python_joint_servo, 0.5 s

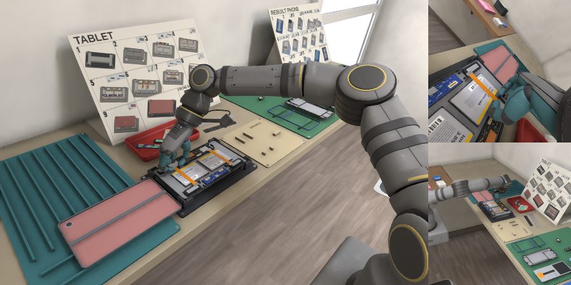R joints 44 66 70 76 -24 67 -78, 536 57 877, 0 0 -100, -1 100 0, 6, tips 15 26 90, 15 53 91, 6 37 62. Torso joints 492. Base. Camera 123 352 1303, 58 -59 -57, -69 -72 4
arm.servo_j([0.774, 1.148, 1.223, 1.320, -0.422, 1.164, -1.360])
arm.gripper.move(0.006)
arm.move_thumb(0.015, 0.026, 0.090)
arm.move_index(0.015, 0.053, 0.091)
arm.move_middle(0.006, 0.037, 0.062)
torso.move(0.492)
base.move(0.000, 0.000, 0.000)

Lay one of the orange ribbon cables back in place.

arm.servo_j([0.774, 1.153, 1.218, 1.324, -0.425, 1.157, -1.363])
arm.gripper.move(0.001)
arm.move_thumb(0.015, 0.031, 0.090)
arm.move_index(0.015, 0.049, 0.091)
arm.move_middle(0.006, 0.036, 0.061)
